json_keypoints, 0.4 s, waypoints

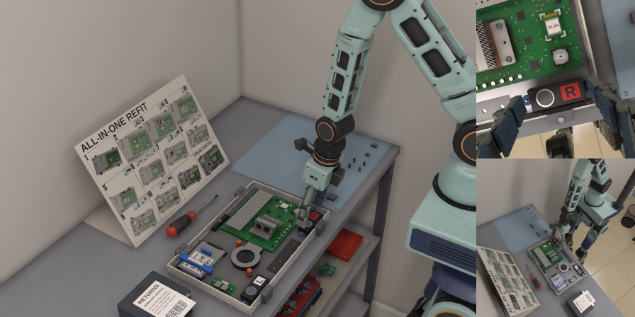R 378 49 59, 17 0 -98, 1 -100 0, 80. Base. Camera -136 1072 1077, 47 -65 -60, -83 -56 -3
{"arm": {"points": [356.6, 48.9, 176.7, 377.2, 98.6, 58.4, 377.9, -1.5, 58.8]}, "base": [0.0, 0.0, 0.000]}

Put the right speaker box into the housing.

{"arm": {"points": [352.1, 48.9, 261.4, 366.0, 99.0, 142.2, 366.1, -1.0, 142.2]}}
